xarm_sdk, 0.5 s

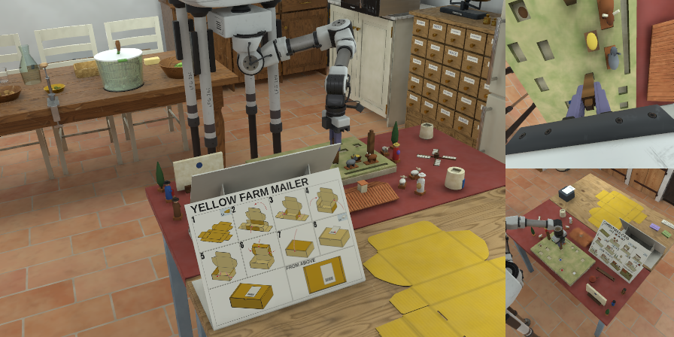R 694 112 96, 0 1 -100, 100 -3 0, 17. Base. Camera 2059 -751 847, -82 33 -46, 40 92 -5
arm.set_servo_cartesian([694.4, 112.0, 95.7, 179.9, -0.6, 88.2])
arm.set_gripper_position(134)
base.move(0.0, 0.0, 0.0)

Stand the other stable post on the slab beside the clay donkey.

arm.set_servo_cartesian([694.6, 112.2, 85.1, 179.9, -0.5, 88.2])
arm.set_gripper_position(3)
base.move(0.1, 0.1, 0.0)
